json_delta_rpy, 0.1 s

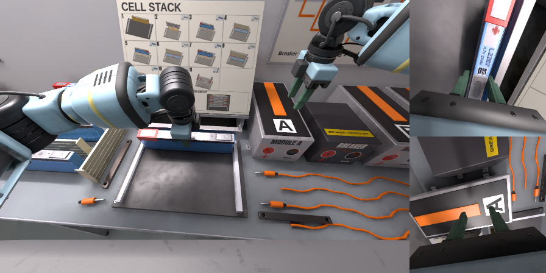R 565 -282 187, 1 0 -100, -100 7 -1, 50. L 494 58 87, 20 0 -98, 98 -7 20, 38. Base. Head 0 50. Camera 183 0 461, 64 0 -77, 0 -100 0

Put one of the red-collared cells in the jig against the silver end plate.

{"left": {"position": {"x": 0.1, "y": -0.1, "z": 8.2}, "grip": 0.43}}
